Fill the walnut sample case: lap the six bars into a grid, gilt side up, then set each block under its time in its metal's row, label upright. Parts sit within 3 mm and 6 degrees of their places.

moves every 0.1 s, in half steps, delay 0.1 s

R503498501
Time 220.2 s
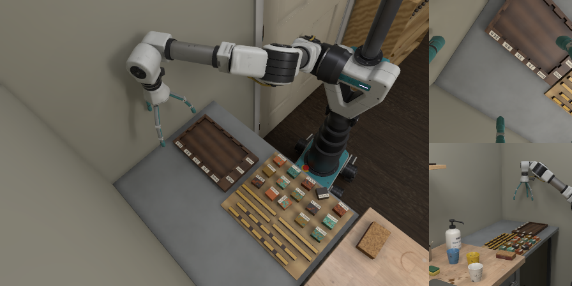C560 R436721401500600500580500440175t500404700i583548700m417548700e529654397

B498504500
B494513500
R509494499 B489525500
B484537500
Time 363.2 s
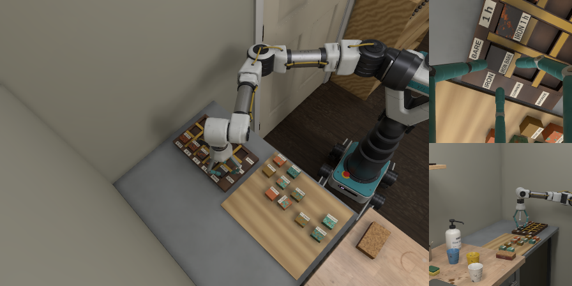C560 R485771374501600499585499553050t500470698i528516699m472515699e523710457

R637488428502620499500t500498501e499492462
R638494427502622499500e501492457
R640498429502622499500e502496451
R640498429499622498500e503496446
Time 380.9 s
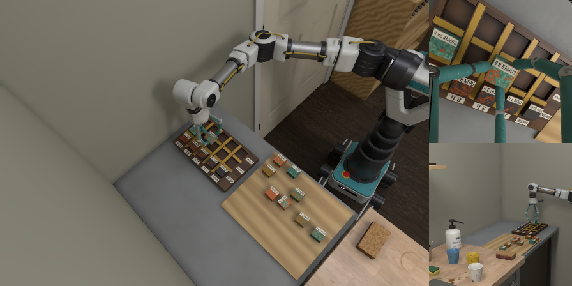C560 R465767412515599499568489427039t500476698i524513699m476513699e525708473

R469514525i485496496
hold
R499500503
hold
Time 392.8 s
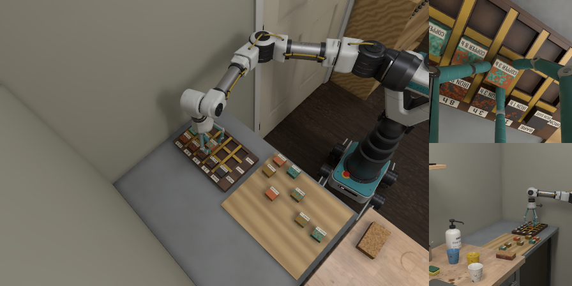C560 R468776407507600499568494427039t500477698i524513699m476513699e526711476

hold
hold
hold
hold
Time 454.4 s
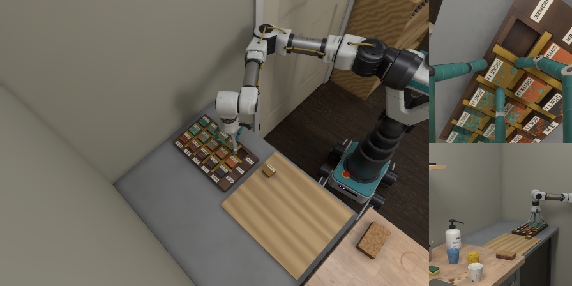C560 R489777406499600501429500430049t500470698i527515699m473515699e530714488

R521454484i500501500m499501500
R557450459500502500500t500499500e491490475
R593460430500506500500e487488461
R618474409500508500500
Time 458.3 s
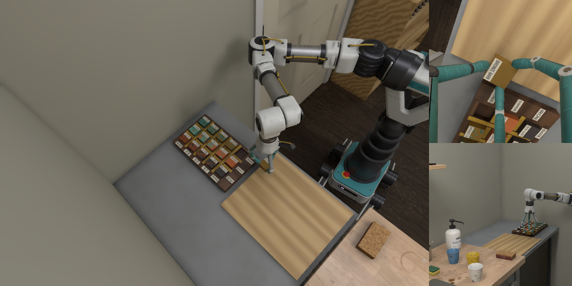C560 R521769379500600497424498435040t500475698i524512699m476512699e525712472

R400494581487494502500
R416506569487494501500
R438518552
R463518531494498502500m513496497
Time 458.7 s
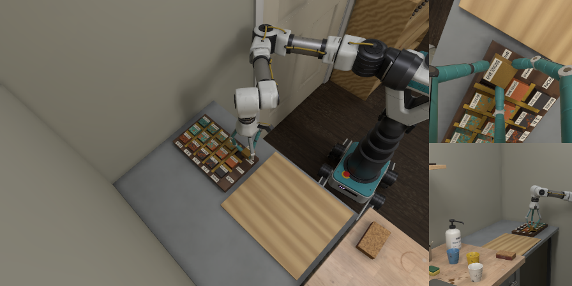C560 R504767392500599488427492432040t500475698i524512699m476512699e530712487

R484512515
hold
hold
Rt500505499
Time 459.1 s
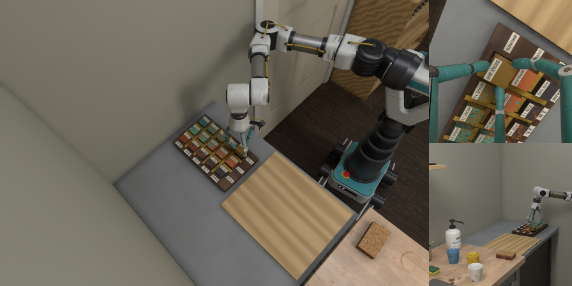C560 R499770396500599485428490432040t500475698i524512699m476513699e531713492

Rm513495496
R503498501
R502510499
R501520497501500502500m513496497
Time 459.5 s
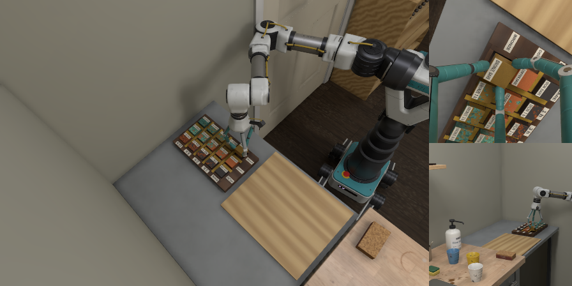C560 R499770396500599485428490432040t500475698i524512699m476513699e531713492

R502522499
R503518501
R503510505
R504504509
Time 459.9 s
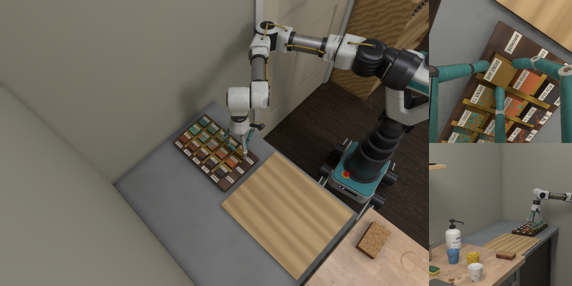C560 R499774396499599486428490432040t500475698i524512699m476513699e531713492

R503502508
R504504502503500501500
R504508495512498500500i487496497
R502510489519498500500e480502451
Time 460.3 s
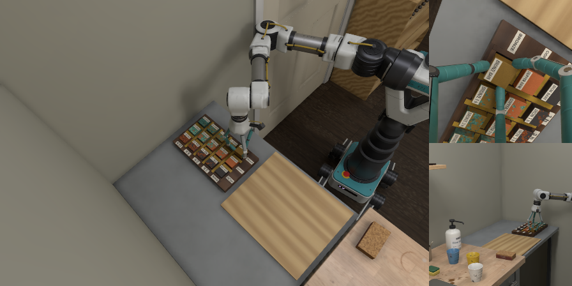C560 R499775397499599487428490432040t500475698i525512699m476513699e532714492

R503512486522498500500t500504499e479502445
R504510488520500501500m513495496e482500450
hold
R503500498507500500500
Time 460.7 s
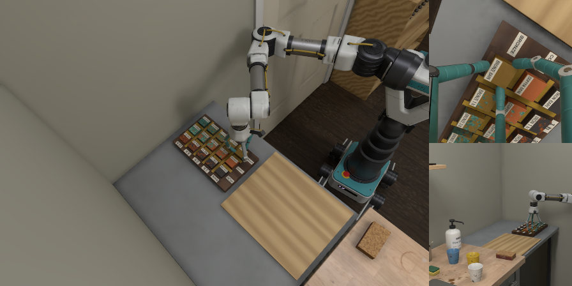C560 R499777396500600498428499430040t500475698i524513699m476513699e529714485

R502496499503500501500
hold
hold
hold
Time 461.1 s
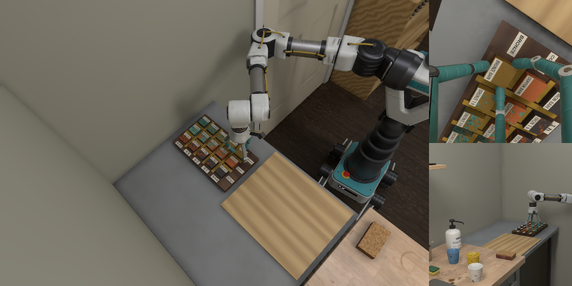C560 R499777395500600500428500430040t500475698i524513699m476513699e528714482

Rt500502499i493498498m506497498
Rt500501500i500500501m500500501
Rt500499500i501500500m499501500
Rt500498500i501501500m499501500
Rt500497500i502501499m499501499
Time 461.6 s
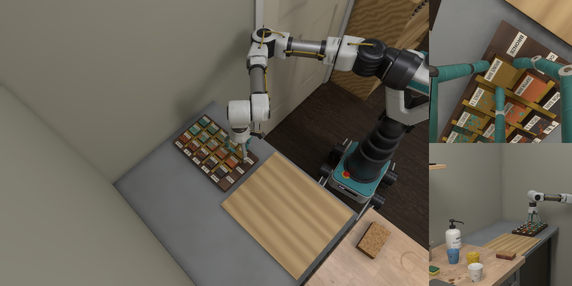C560 R499777395500600500428500430043t500475698i526513700m475514699e528714482

Rt500497500i502502500m498501500
hold
Rm499501500
Rt500499500
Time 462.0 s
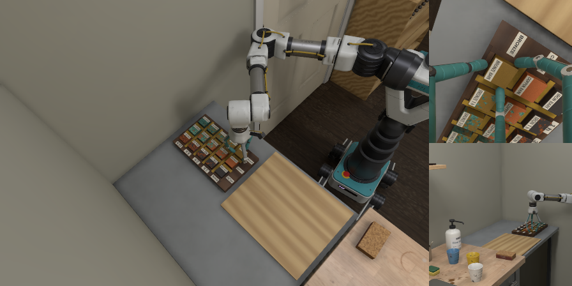C560 R499777395500600500428500430048t500471698i528515699m473515699e528714482

R501496497
R501484497
R501464497
R502434499t500499500
R503404501t500498501i500501500
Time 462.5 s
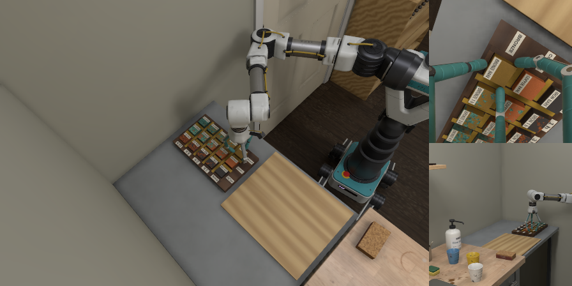C560 R499775395500600501428500430049t500470698i528515699m473515699e528714482

R503384501m499501501
R504374502
R507382503499500498500
R507404503
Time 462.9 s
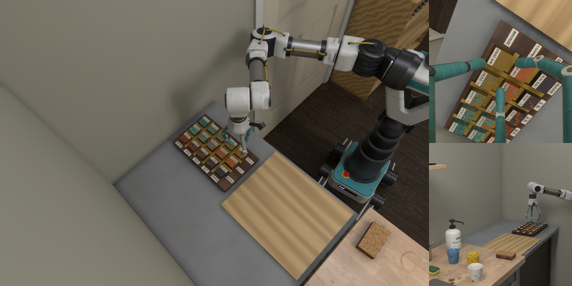C560 R498758395499600500428500430051t500468699i528516699m472516700e527710479

R507434503
R504464502
hold
hold
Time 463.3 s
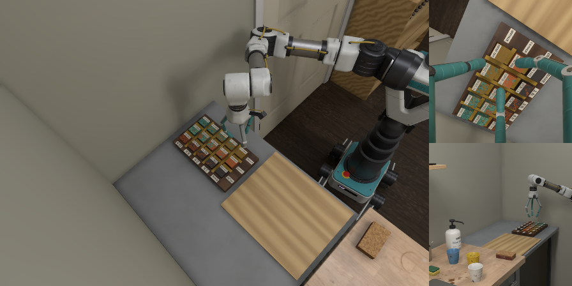C560 R499745395500600499428500431051t500468699i528516699m471516700e526707477

hold
hold
hold
hold
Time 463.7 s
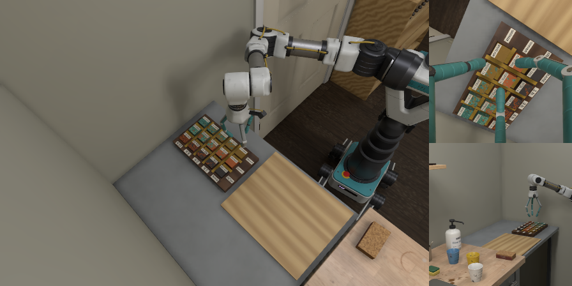C560 R499745395500600500428500430051t500468699i528516699m471516700e526707476

hold
hold
hold
hold
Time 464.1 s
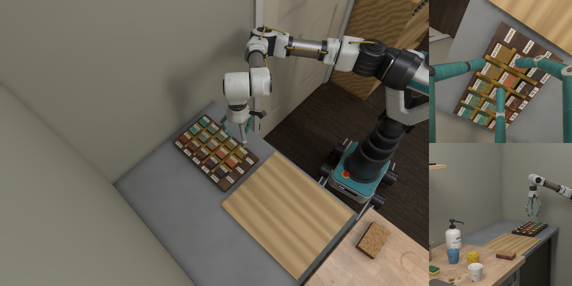C560 R499745395500600500428500430051t500468699i528516699m471516700e526707476

done
